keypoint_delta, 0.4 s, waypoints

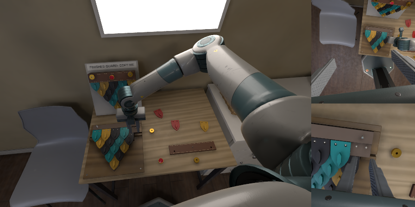R -110 692 394, 0 100 0, 100 0 9, 28. L -361 79 376, 0 100 0, 93 0 37, 128. Base. Head -21 50. Camera 769, 0 77 64, 100 0 0

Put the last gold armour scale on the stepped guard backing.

R670510524500499502501499496 L502500501500500499500499499 B500500500
